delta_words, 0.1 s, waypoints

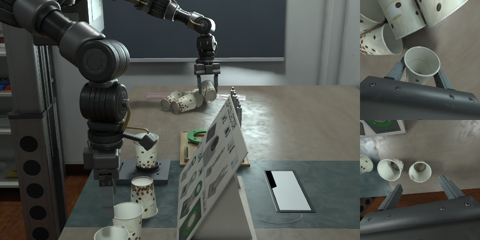R -148 449 803, -1 100 0, 10 0 -99, 90. L 120 535 1943, 4 98 -20, 99 -1 16, 62. Base. Camera 625, 0 33 94, 100 1 0

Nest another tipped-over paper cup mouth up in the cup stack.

R down 1 tipaway 0 L up 2 near 2 tipaway 0 close 1 B500500500
